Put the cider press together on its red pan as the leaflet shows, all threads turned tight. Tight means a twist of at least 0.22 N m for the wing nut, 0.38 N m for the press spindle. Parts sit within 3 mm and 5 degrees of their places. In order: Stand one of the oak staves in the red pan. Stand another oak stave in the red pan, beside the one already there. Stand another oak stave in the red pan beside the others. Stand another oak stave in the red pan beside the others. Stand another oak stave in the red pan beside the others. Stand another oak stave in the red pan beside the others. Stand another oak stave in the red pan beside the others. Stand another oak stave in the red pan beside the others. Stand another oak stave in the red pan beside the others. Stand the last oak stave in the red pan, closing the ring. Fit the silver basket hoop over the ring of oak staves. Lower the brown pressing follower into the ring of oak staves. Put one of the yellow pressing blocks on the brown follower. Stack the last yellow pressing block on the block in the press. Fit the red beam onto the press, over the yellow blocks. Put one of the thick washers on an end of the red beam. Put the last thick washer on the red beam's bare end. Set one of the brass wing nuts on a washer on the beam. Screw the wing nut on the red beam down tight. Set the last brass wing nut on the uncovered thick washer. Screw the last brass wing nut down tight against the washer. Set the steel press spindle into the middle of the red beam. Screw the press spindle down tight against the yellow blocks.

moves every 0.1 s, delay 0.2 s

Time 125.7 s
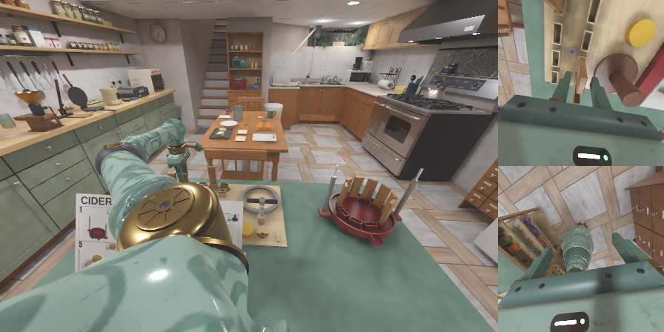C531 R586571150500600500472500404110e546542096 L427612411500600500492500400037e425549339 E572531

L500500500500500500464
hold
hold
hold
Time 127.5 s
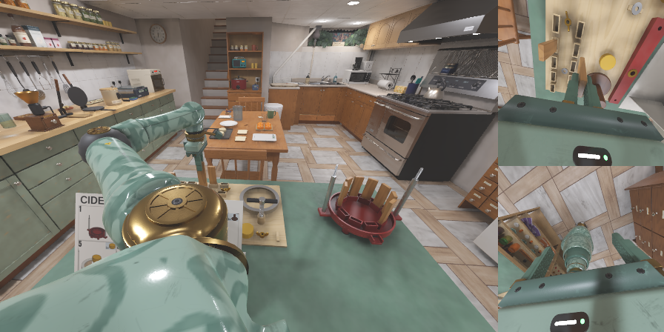C531 R586571150500600500472500404110e546542096 L460592401499600501492501400012e424537338 E572531

L569492478e523495520
L568492479e529497523
L569491479e533499524
L568492479e539503525
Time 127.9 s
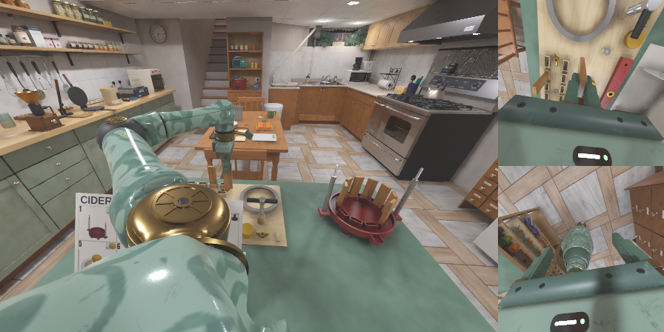C531 R586571150500600500472500404110e546542096 L485589393500600501492501400012e433535346 E572531

L568491479e542508524
L567492479
L567491479
L567491479499499500500
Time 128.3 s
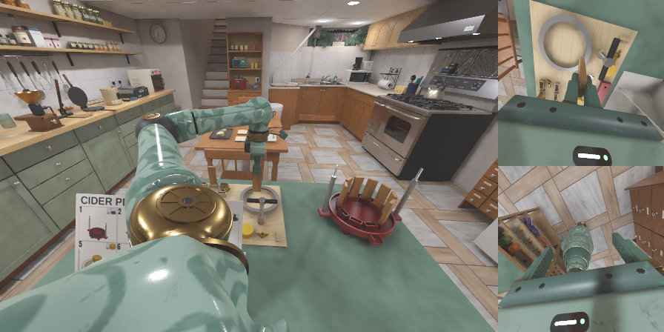C531 R586571150500600500472500404110e546542096 L514586385500600501492501400012e451538356 E572531

L568491479
L568491480
L567491480
L567491479501500499500
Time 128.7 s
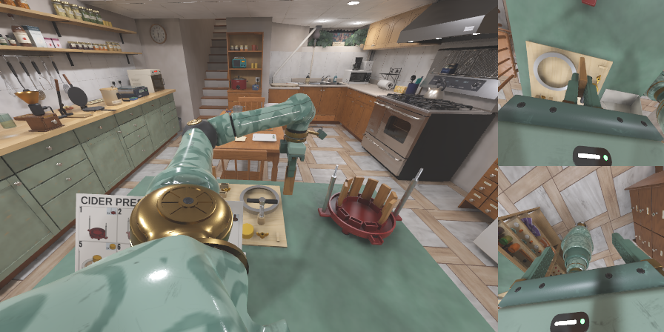C531 R586571150500600500472500404110e546542095 L542582376500600499493499400012e477544362 E572531

L567491479
L568491480
L568491480
L567493480
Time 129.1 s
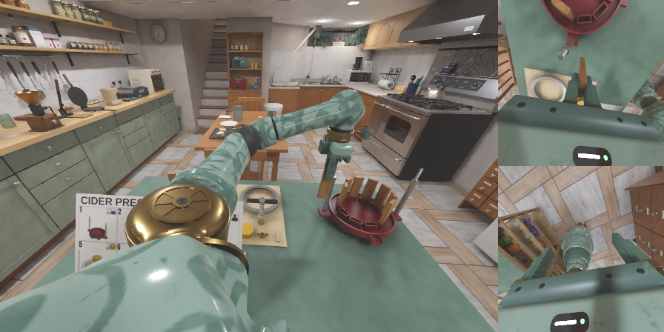C531 R586571150500600500472500404110e546542096 L570578367500600499493499400012e506544357 E572531

L565503481
L559517483
L541535488
L521546495
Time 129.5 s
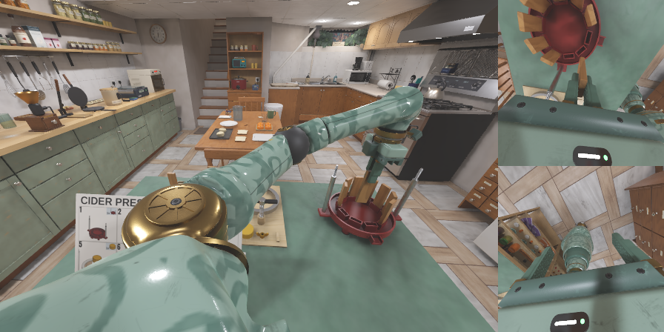C531 R586571150500600500472500404110e546542096 L601580358499600499493498400012e534542340 E572531

L507541501
L501529502
L499515502
hold
